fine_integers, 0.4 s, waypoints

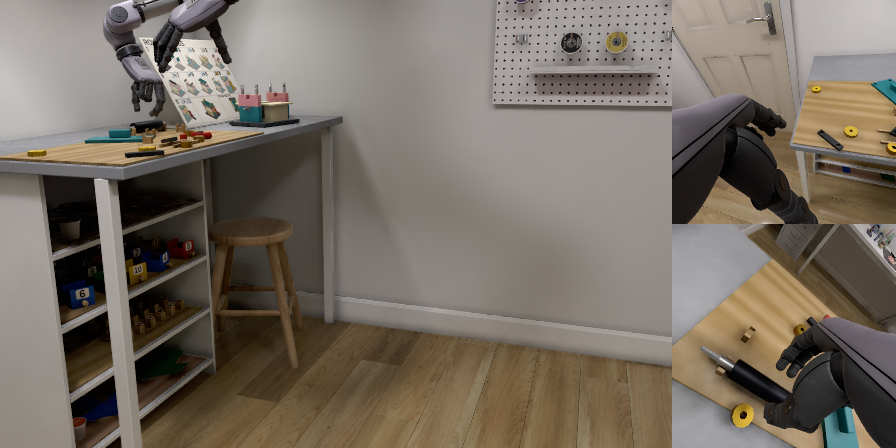R 170 -409 874, 16 -11 -98, -68 71 -19, 41, tips 15 19 125, 23 75 126, 5 75 126, -11 41 66, -27 38 59. L 160 199 1003, -11 -40 -91, -98 21 3, 96, tips 15 12 123, 26 -105 124, 5 -106 125, -16 -106 122, -40 -102 103. Base. Camera 432 1459 998, -39 -89 -24, -91 41 -1
17023,-40861,87432,-11326,28070,-2515,4082,1475,1889,12451,2297,7459,12556,500,7483,12554,-1135,4054,6574,-2708,3779,5933,15950,19901,100292,17406,-21496,3518,9600,1503,1198,12309,2592,-10543,12444,500,-10619,12530,-1611,-10633,12168,-3972,-10202,10318,0,0,0

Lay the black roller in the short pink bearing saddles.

16974,-40905,84042,-11553,28209,-2679,3812,1475,2089,12451,2297,7259,12556,500,7283,12554,-1141,4053,6583,-2710,3778,5942,15948,19908,100296,17407,-21495,3517,9600,1500,1194,12310,2592,-10540,12445,500,-10616,12531,-1612,-10632,12168,-3972,-10201,10319,-32,5,-2
